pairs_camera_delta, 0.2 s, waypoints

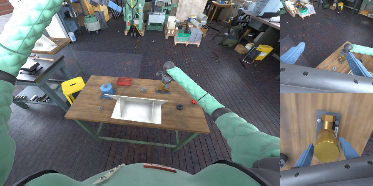R 238 -79 985, 0 66 75, -23 -73 64, 66. L -135 -449 506, 65 -14 75, 57 75 -35, 110. Head -3 49. Camera 1636, 0 -65 -76

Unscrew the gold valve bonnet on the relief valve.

R: position x=+0 y=+0 z=+0 rotation rx=+0.4 ry=+0.1 rz=+0.1 grip=-24 | L: position x=+0 y=+0 z=+0 rotation rx=+0.1 ry=+0.0 rz=+0.0
